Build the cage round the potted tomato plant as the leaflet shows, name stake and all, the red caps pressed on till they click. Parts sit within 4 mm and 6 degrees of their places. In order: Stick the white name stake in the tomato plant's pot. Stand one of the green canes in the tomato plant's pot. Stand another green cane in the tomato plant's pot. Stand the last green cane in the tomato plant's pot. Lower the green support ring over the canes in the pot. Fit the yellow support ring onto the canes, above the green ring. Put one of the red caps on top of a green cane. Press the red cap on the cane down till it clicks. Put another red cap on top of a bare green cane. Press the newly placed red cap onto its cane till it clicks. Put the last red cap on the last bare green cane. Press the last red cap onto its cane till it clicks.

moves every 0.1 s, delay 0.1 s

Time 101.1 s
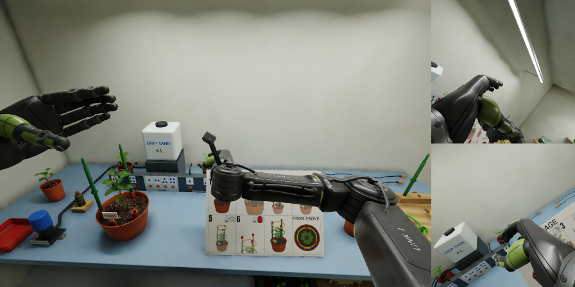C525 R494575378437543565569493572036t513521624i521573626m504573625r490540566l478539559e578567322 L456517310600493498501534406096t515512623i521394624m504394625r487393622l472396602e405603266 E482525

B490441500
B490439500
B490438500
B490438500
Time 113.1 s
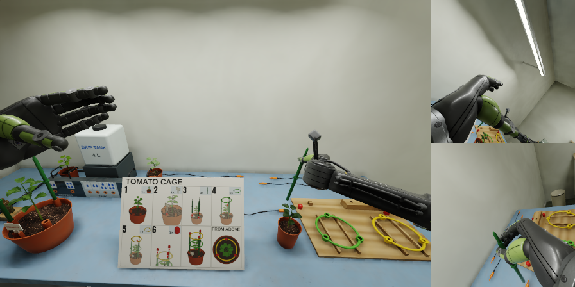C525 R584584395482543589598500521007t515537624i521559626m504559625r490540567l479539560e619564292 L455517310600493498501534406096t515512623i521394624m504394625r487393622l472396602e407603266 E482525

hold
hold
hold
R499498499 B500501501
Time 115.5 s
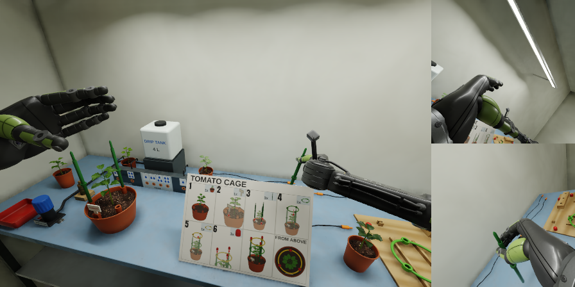C525 R582583394480543588597500522007t515537624i521559626m504559625r490540567l479539560e618564292 L455517310600493498501534406096t515512623i521394624m504394625r487393622l472396602e406603267 E482525

R464487493500490500500
R457487494500488500500
R454488495500488500500
R454490497500488500500
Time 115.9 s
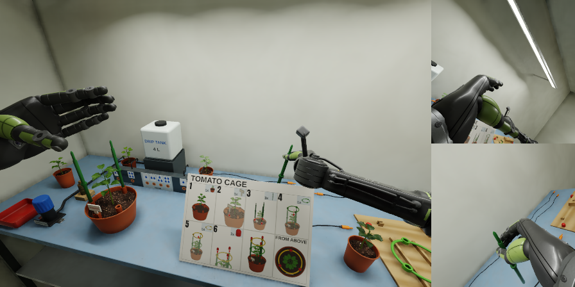C525 R566579392467543584593500537007t515537624i521559626m504559625r490540567l479539560e617565295 L455517310600493498501534406096t515512623i521394624m504394625r487393622l472396602e407603267 E482525

R454492499500489500500e486499518
R454492500501490500500
R454493500501490500500
R455494501500490500500
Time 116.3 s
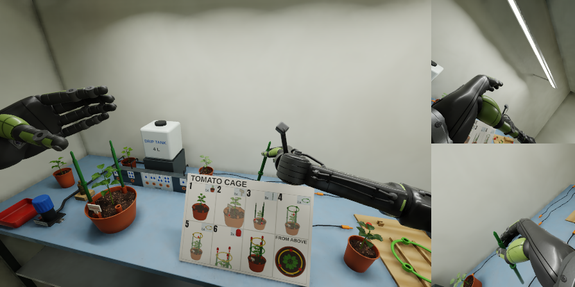C525 R546576392454543578586500551007t515537624i521559626m504559625r490540567l479539560e611565302 L455517310600493498501534406096t515512623i521394624m504394625r487393622l472396602e407603267 E482525

R453495502500490500500
R452495502500490500500e476500521
R451496502500489500500e474500520
R450495501500490500500e472499520
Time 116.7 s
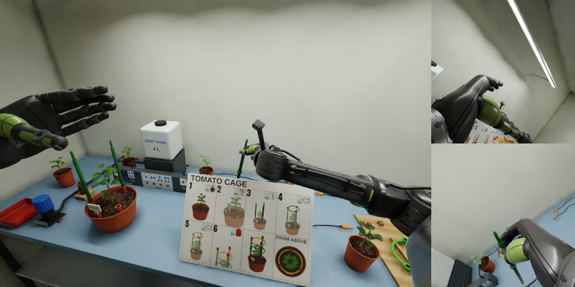C525 R525574393443543570578500563007t515537624i521559626m504559625r490540567l479539560e601565311 L455516310600493498501534406096t515512623i521394624m504394625r487393622l472396602e407602267 E482525

R448496501500490500500e469500520
R447496500500490500500e467501519
R448496499501490501500e467499517
R450496498501491501500
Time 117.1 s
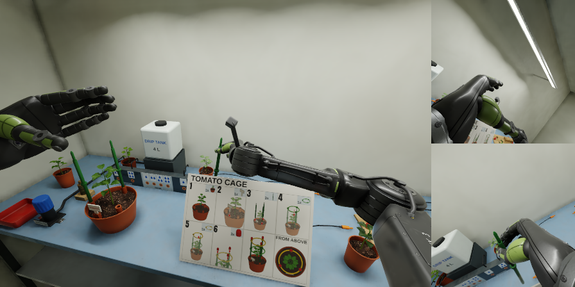C525 R502573393433543560567500574007t515537624i521559626m504559625r490540567l479539560e589566319 L455517310600493498501534406096t515512623i521394624m504394625r487393622l472396602e407603266 E482525

R452496498500491500500
R454496497500491500500
R455497496500492500500e469500509
R455497495500492500500e469496508
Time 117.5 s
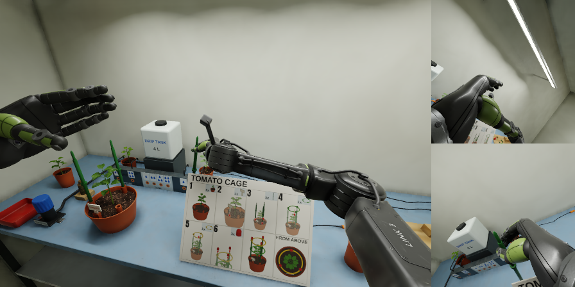C525 R481572393425543551557500582007t515537624i521559626m504559625r490540567l479539560e575566324 L455517310600493498501534406096t515512623i521394624m504394625r487393622l472396602e407603267 E482525

R455496494500492500500
R455497492500492500500
R455494491501492501500e467497504
R455495490500492500500
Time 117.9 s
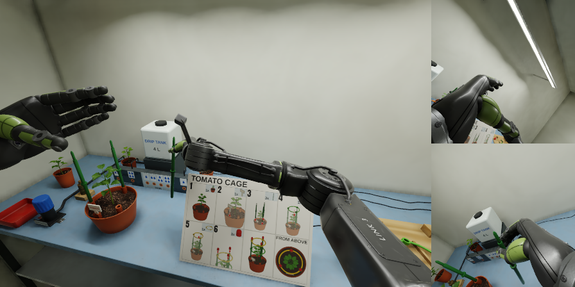C525 R461571390420543542546500589007t515537624i521559626m504559625r490540567l479539560e561565327 L455517310600493498501534406096t515512623i521394624m504394625r487393622l472396602e407603266 E482525

R454495488500492500500
R454495486500492500500e464498499
R454495485500493500500e464496497
R454494484500493501500e462493496
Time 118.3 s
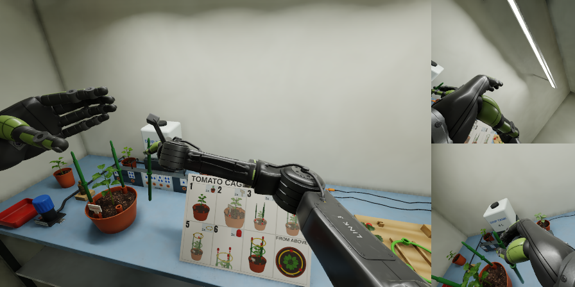C525 R441570385416543532535500594007t515537624i521559626m504559625r490540567l479539560e547564327 L455517310600493498501534406096t515512623i521394624m504394625r487393622l472396602e407603266 E482525

R454495482500492500500
R456492480500492500500
R459491479500493501500
R468494483501495501500e473495491
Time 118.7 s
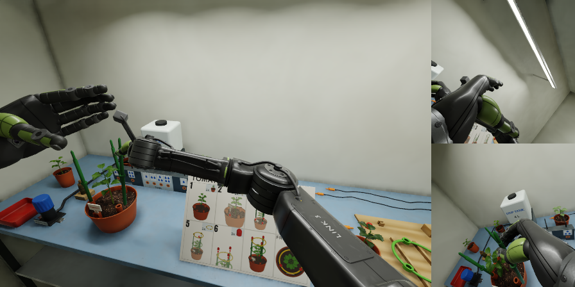C525 R421567377412543522524501597007t515537624i521559626m504559625r490540567l479539560e531561325 L455516310600493498501534406096t515512623i521394624m504394625r487393622l472396602e407602267 E482525

R478495487501496500500
R491497493
R499499497
hold
